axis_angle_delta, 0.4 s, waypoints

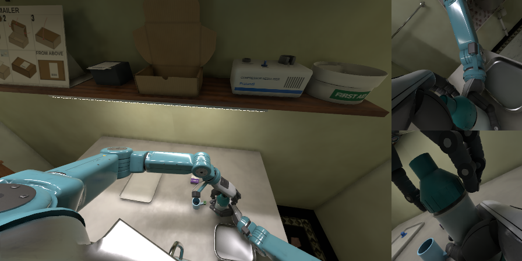R 367 79 848, -25 93 -27, 97 26 -1, 0, tips 16 37 121, 21 56 122, 6 44 118. L 375 39 933, 1 1 -100, -24 97 1, 66, tips 15 -6 124, 21 -88 126, 4 -88 125. Base. Camera 106 38 1514, 69 34 -64, 44 -90 0

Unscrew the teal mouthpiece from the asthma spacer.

right position: 0.0 0.0 0.0; rotation: -0.92 -0.07 0.39 0.1; thumb: 0.2 2.4 -1.0; index: -0.1 -1.2 -0.4; middle: -0.1 -0.4 -0.2
left position: 0.1 0.0 0.1; rotation: 0.00 0.01 -1.00 48.9; gripper: 6.7; thumb: 0.0 0.0 0.0; index: 0.0 0.0 0.0; middle: 0.0 0.0 0.0
base: 0.0 0.0 0.0
